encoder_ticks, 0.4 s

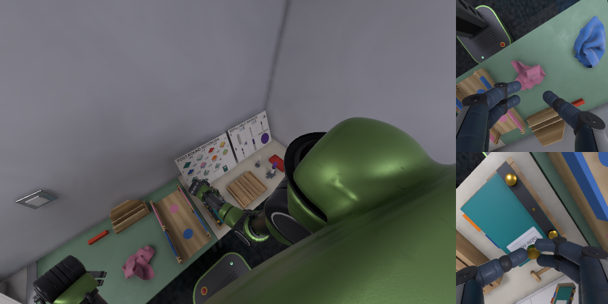R joints -10 6 73 -29 -106 -49, 445 -211 857, 0 1 -100, 54 84 1, 9, tips 0 -14 128, 12 12 131, -12 13 131. L joints 13 -11 129 -26 -87 -143, 403 342 1084, 0 0 -100, 57 82 0, 32, tips 0 25 145, 12 -24 147, -12 -24 147. Torso joints 813. Base. Head -39 50. Camera 95 -48 1814, 50 -40 -77, -62 -78 0
1939,2116,2876,1716,848,1492,9,0,-14,128,12,12,131,-12,13,131,2191,1924,3517,1754,1062,417,32,0,25,145,12,-24,147,-12,-24,147,813,0,0,2048,1608,2617

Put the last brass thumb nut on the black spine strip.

1846,1970,3044,1589,1165,1022,0,0,-12,128,12,11,130,-12,10,130,2191,1925,3516,1754,1062,417,32,0,25,145,12,-24,147,-12,-24,147,813,0,0,2048,1609,2617
